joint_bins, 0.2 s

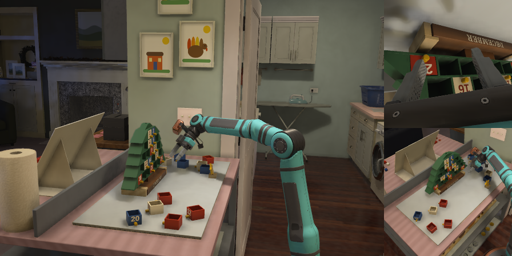R joints 28 8 85 42 78 -82, 768 -205 112, 44 50 -74, -75 66 0, 65. Base. Camera 72 1576 638, 31 -93 -19, -95 -32 2

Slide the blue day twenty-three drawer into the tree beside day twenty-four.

139 146 106 125 160 97 151 128 128 128
